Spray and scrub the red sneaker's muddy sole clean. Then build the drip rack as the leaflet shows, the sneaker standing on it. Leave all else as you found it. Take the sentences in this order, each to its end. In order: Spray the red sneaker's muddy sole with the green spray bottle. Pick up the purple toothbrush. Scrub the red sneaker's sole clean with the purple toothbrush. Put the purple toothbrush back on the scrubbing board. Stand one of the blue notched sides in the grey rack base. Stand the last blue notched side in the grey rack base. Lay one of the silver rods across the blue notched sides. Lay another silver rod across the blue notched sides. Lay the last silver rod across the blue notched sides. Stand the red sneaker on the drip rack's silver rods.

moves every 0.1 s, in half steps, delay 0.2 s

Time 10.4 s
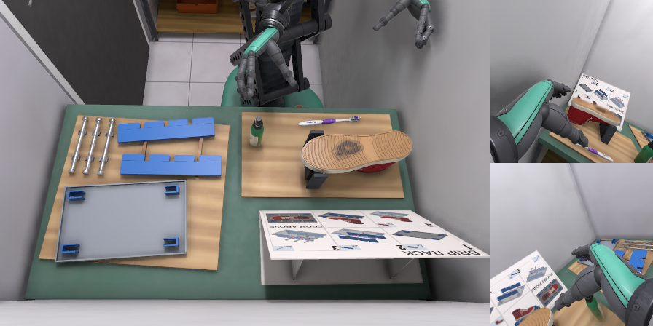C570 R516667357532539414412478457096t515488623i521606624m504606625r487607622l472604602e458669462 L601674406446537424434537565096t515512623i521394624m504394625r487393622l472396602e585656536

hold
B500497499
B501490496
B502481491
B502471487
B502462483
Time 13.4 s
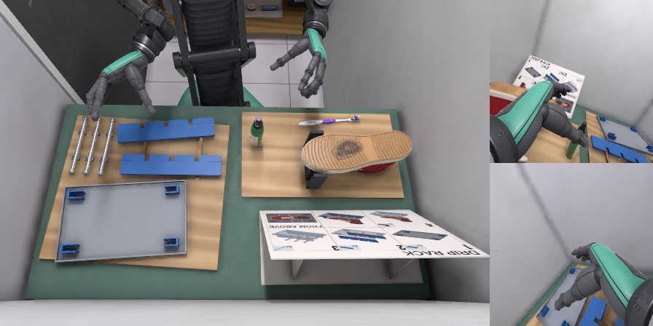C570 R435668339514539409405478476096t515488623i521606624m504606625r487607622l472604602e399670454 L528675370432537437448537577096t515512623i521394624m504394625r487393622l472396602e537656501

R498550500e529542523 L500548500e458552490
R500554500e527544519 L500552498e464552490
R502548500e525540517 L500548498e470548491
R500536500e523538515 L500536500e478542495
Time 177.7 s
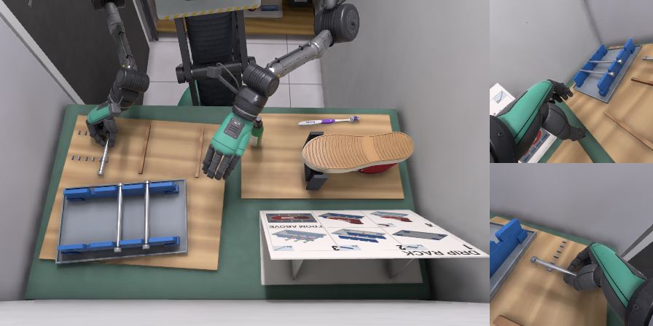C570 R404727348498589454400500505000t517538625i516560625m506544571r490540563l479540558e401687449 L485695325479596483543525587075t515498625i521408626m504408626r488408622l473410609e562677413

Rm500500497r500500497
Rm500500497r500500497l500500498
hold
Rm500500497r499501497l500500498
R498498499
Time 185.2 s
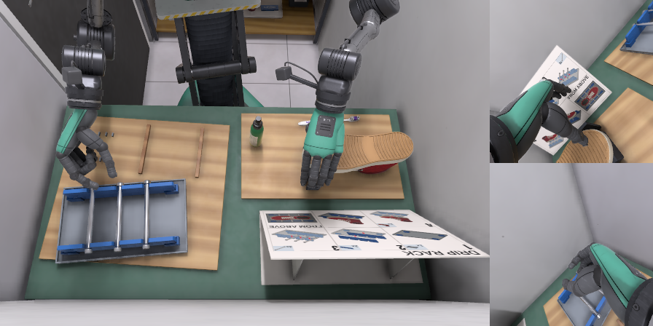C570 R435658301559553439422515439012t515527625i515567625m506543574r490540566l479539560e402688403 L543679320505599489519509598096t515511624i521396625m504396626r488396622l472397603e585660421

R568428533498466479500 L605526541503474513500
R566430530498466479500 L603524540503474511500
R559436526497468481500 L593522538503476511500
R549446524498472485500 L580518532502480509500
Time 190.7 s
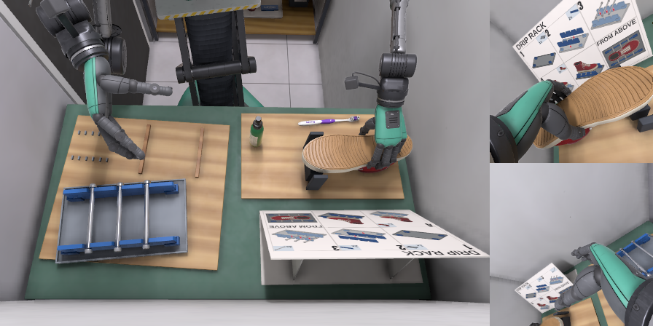C570 R461631314590530470462529412096t515488623i521604625m504606625r487607622l472602604e412684391 L580699333494599492486507599068t516494625i521410626m504412625r487412622l473411609e594655445

Lt501466495
Lm501512498r501507500
Ll500499500
Rt500505501i500495500m500495500r500495500l500498501 L500496500
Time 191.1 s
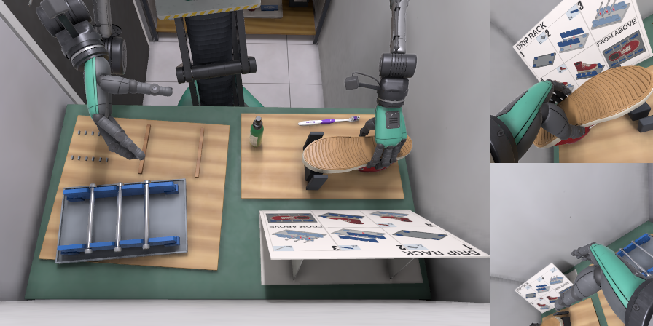C570 R461631314590530470462529412096t515488623i521604625m504606625r487607622l472602604e412684391 L580699333494599492486507599066t517494625i521412626m504413625r488414622l473413610e594655445

L500488500
Rt500505501m500495500 L500474500t499465494
Rt500505501i500504499m500500501r500497500 L500458500
Rt500509502i500503499m500499500 L500444500
Rt500501500i500503498m500498500 L500432500
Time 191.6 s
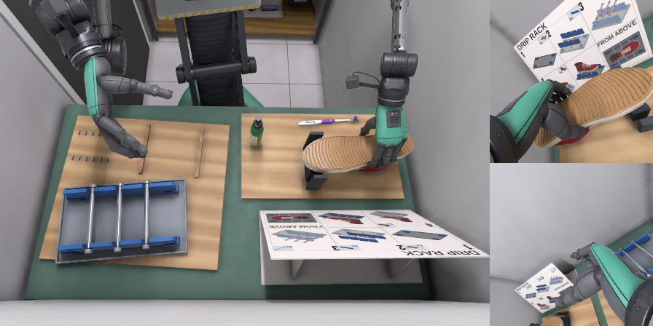C570 R461631314590531470462529412090t515493624i521595627m504601625r488602622l473598606e412684390 L580696333494600492486507599066t516494625i521412626m504414625r488414622l473412610e595653444

Rt500502500i500503499m500499499 L496430501498502501500
R498500501500498500500t500496499i500501499m500499500 L491434502494504500500
R494500500500496500500e489498501 L482444504486508496500
R492500500499494498500 L474450503479512494500
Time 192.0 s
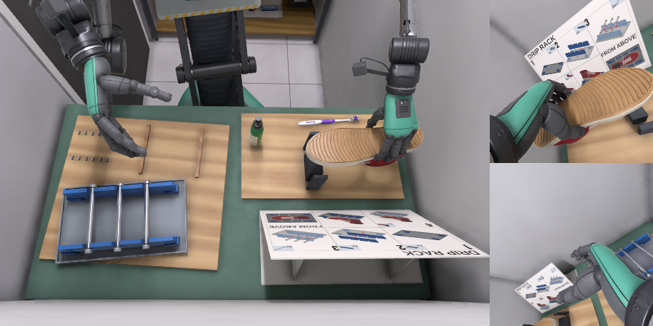C570 R461631314591530470462529412088t515497625i521601625m504600625r488600622l473598606e412684391 L579683333493599491487508599066t516494625i521412626m504414625r488414622l473412610e597649444

R490500499499492498500 L463458507475516493500
R488500499501490498500 L459462507469518492500
R486500496501490498500 L455464506467520491500
R488500497501490498500 L455466506468520489500
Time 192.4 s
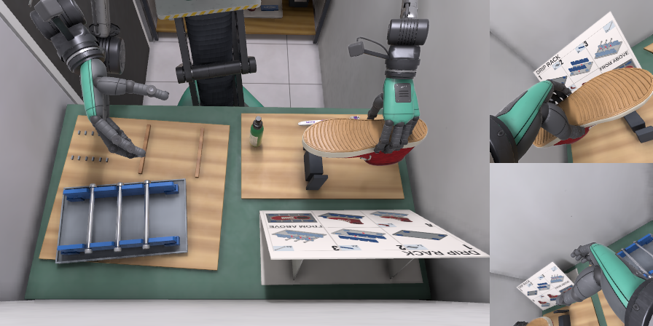C570 R459632314592529475466529410089t515495624i521599625m504599625r488600622l473598606e410684391 L573674333497597476497524597066t516494625i521412626m504414625r488414622l473412610e599644450

R488502499501490498500 L455466506468520489500
R488502499499490498500 L455468506467522491500
R488502499499490498500 L455468506467522491500
R488500497501492498500 L455468506467520491500
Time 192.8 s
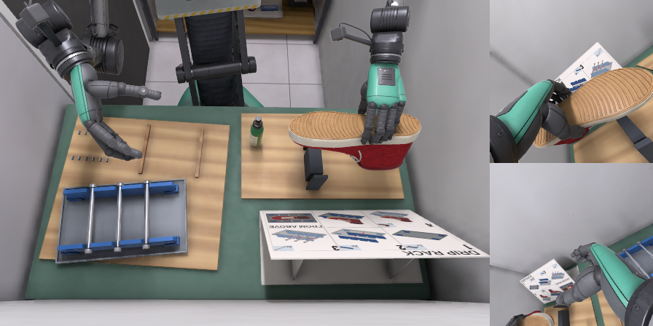C570 R457632313594528482474530408089t515495624i521599625m504599625r488600622l473598606e409683391 L564667334499589454514546588066t516494625i521413626m504414625r488414622l473412610e598644457

R488500497501492498500 L455468504467520491500
R488500499499490498500 L455468504467520491500
R488502499499490498500 L457468505467520491500
R488500499500490500500 L455468506467520491500
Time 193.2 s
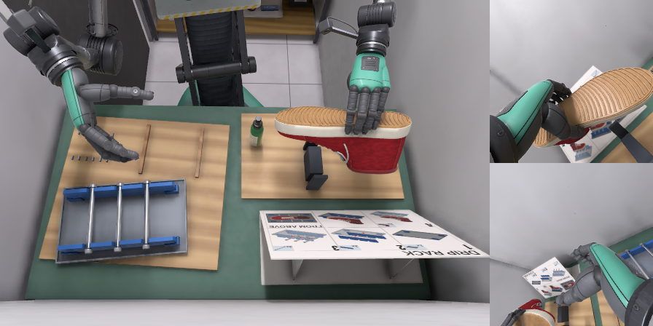C570 R455632313596526488480530407089t515495624i521599625m504599625r488600622l473598606e408683390 L555660334496575435529564571066t516494625i521413626m504414625r488414622l473412610e595650461

R488500497501490498500 L455470506467522491500
R488500497501490498500 L455468504468522489500
R490502497501490498500 L458470503468520489500
R488502499501490498500 L458468503465520491500
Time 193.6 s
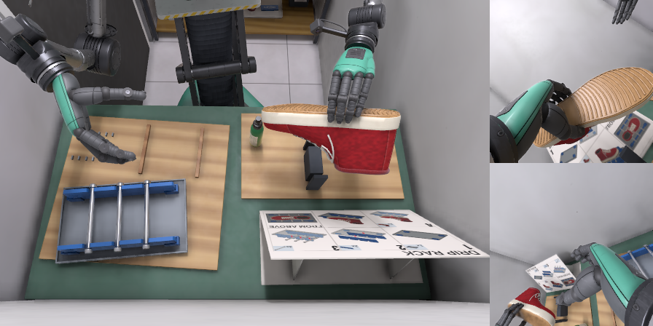C570 R452632312597525495488530405089t515495624i521599625m504599625r488600622l473598606e407682389 L545653335490558419543576549066t516494625i521413626m504414625r488414622l473412610e594652462

R488502499499490498500 L456470503467522491500
R490500499499490498500 L456472503467522491500
R494502498501490498500 L456478501467522491500
R496504499501490498500 L456486501467524493500
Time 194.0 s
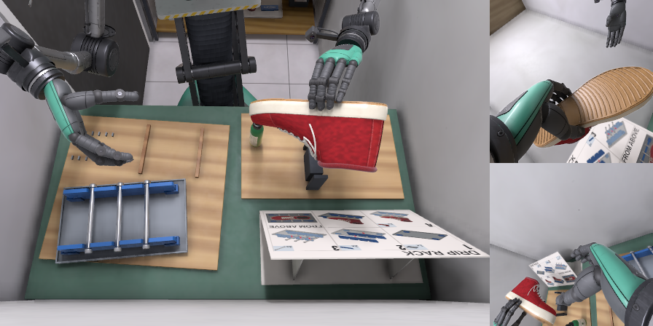C570 R450633312597523502495529405089t515495624i521599625m504599625r488600622l473598606e406681388 L536646335481539410555580523066t516494625i521413626m504414625r488414622l473412610e594653458

R500506500501490498500 L457496499469524494500
R506506502499488498500 L455504496471526494500
R508508502501488498500 L456510494471526494500
R508508502501488498500 L456512494471528494500
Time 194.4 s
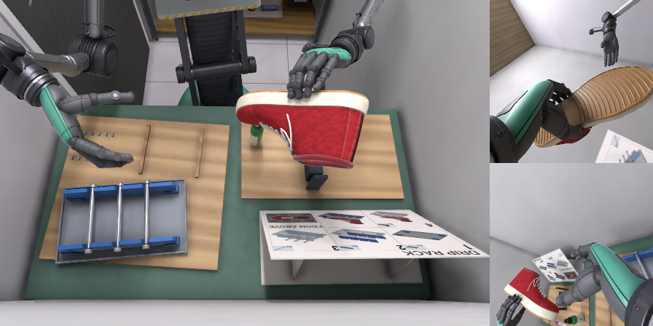C570 R450634312597522511504530405089t515495624i521599625m504599625r488600622l473598606e406681387 L525643334465517408561579491066t516494625i521413626m504414625r488414622l473412610e594655451

R508508500501488498500 L456514494471528494500
R510508501499488498500 L454512494470528496500t501464495i499517499m500510499r500506499
R510510503501488498500 L454512494472526497500
R510510503501488498500 L454512494472526495500
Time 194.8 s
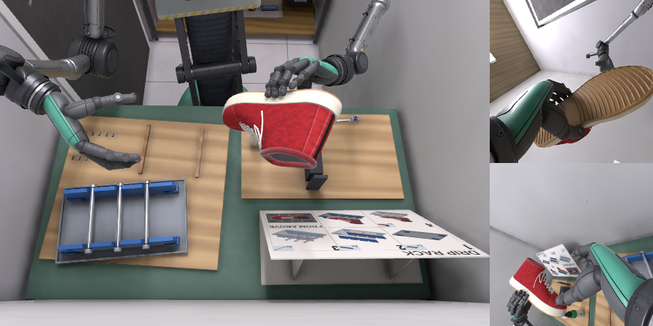C570 R451635313596520519512530405089t515495624i521599625m504599625r488600622l473598606e407680386 L517646333450501414560572466066t516494625i521413626m504414625r488414622l473412610e590660439

R508508502501488498500 L454512494471528494500
R508508502499488498500 L454512494471528494500
R508508502499488498500 L455512492471526494500
R510508503501488498500 L455510492471526494500t498464494m500509499
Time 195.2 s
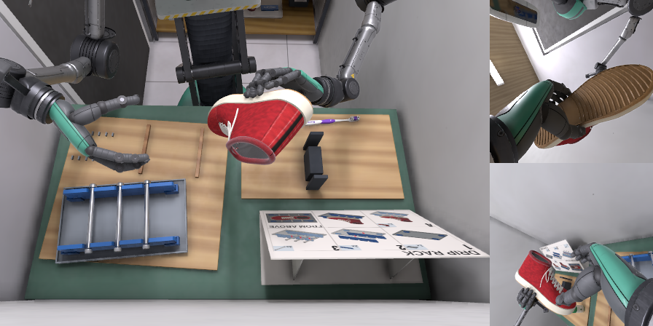C570 R453637313594519527521530407089t515495624i521599625m504599625r488600622l473598606e407680385 L507648333434486427553560440066t517495625i521413626m504414625r488415622l473412610e584665426

R510508503501488498500 L455510492471526494500
R510508503501488496500 L455510492471526494500
R508508502501490498500 L456510492472526495500
R508506502501490498500 L461508491476522496500
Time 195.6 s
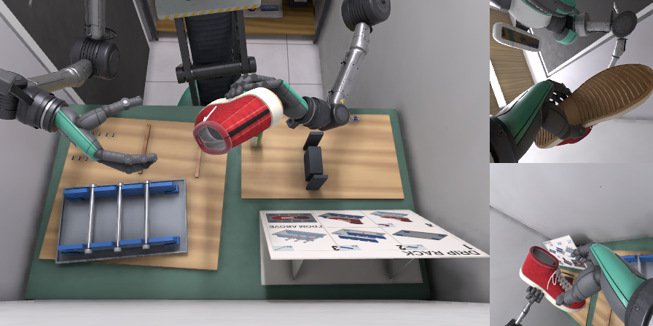C570 R456640314592517536531529409089t515495624i521599625m504599625r488600622l473598606e408679384 L496651331419474447540541418066t517494625i521413626m504414626r488415622l473412610e574666412

R506504502499492498500 L471504494482516497500
R504504501 L480502497486512496500
R503500503500498500500 L488500499492506498500
Lt497465494
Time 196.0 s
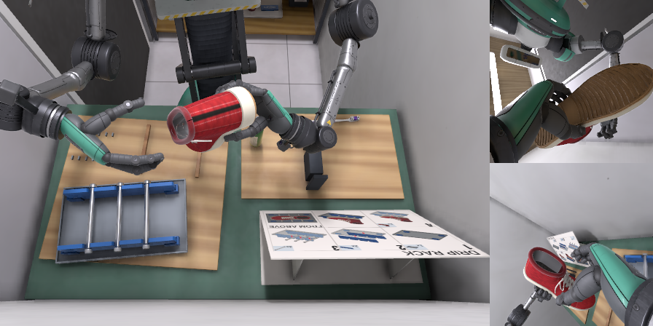C570 R457641314590516541536528411089t515495624i521599625m504599625r488600622l473598606e409679384 L490653330413470462530528409066t517494625i521413626m504414626r488415622l473412610e566665402

hold
R500500500
hold
R503500503
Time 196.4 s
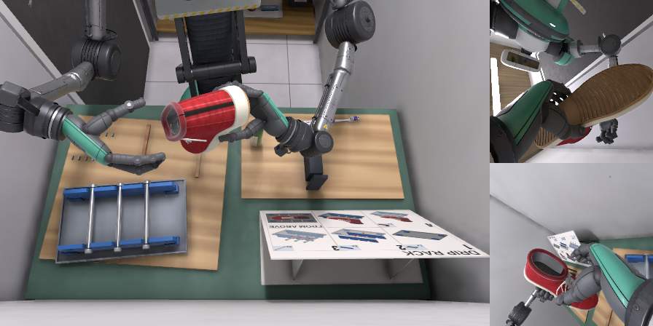C570 R457641315590516542536529411089t515495624i521599625m504599625r488600622l473598606e409679383 L488653330412470464529526408066t517494625i521413626m504414626r488415622l473412610e566665401

R507502504502500499500 Lt496465494m501510499
R518508509503502497500
R528512512505504497500
R537516516507504496500e499518527
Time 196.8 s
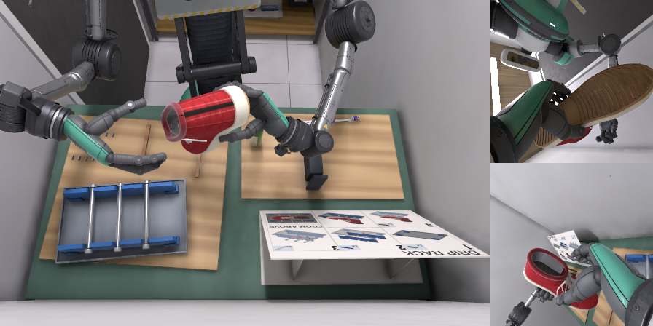C570 R458641315590515542536529412089t515495624i521599625m504599625r488600622l473598606e410680385 L488653330412470463529526408066t516494625i521413626m504414626r488414622l473412610e566665401

R545518518507504496500e494518529
R546516521505504497500
R544510520503504497500e506514522
R540506519e493508517
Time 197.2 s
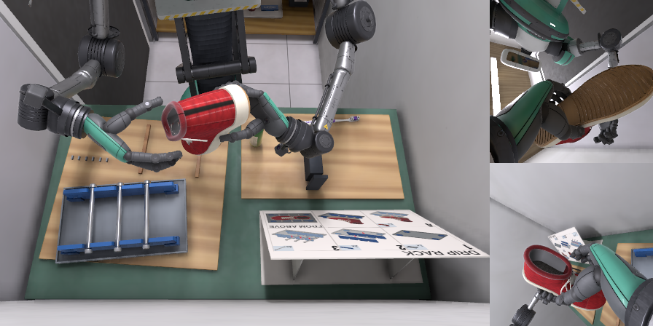C570 R466645318591510540535532412089t515495624i521599625m504599625r488600622l473598606e411683390 L488653330412470463529526408066t515494625i521413626m504414626r488414621l473412610e566665401

R535504516e487504511
R526502511
R516502509
R511500505
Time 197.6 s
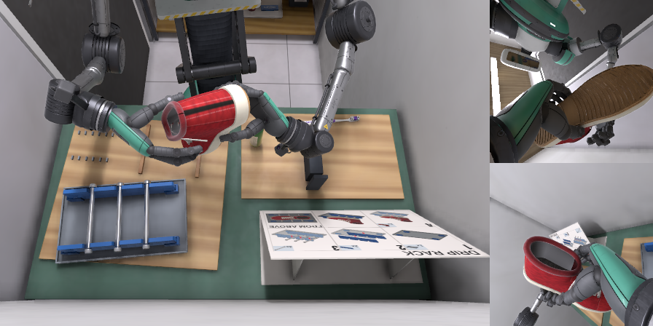C570 R475646322592509538534533412089t515495624i521599625m504599625r488600622l473598606e409685393 L488653330412470463529526408066t515494625i521413626m504414626r488414621l473412610e566665401

hold
hold
hold
hold
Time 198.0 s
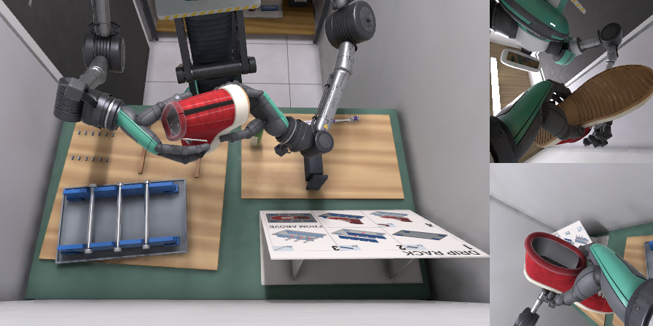C570 R476646322592509538534533412089t515495624i521599625m504599625r488600622l473598606e410685393 L488653330412470463529526408066t515494625i521413626m504414626r488414621l473412610e566665401

hold
Rt500505500i500495500m500495500r500496500l500495502
hold
Ri500495500m500495500r500496500l500495502
Rt500504500i500495500m500495500r500495500l499494501
Rt500504500i500495500m500495500l499495501 Lt499465495m500510499
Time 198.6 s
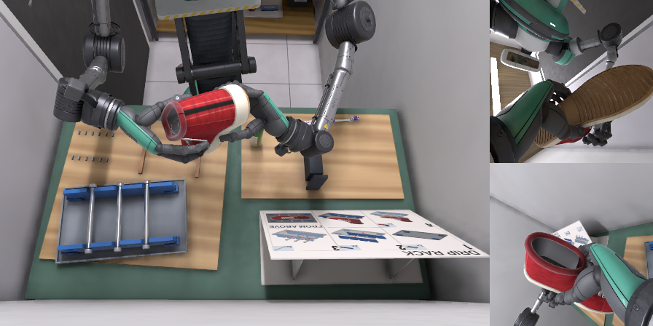C570 R476646322592509538534533412079t515500624i521594625m504594625r488596622l473590609e410685393 L488653330412470463529526408066t515494625i521413626m504414626r488414621l473412610e566665401

Rt500504500i500495500m500495500r500495500l499497500
Rt500504500i500495500m500495500r500495500l499501499
Rt500504500i500495500m500495500r500495500l499507498
Rt500504500i500495500m500495500r500495500
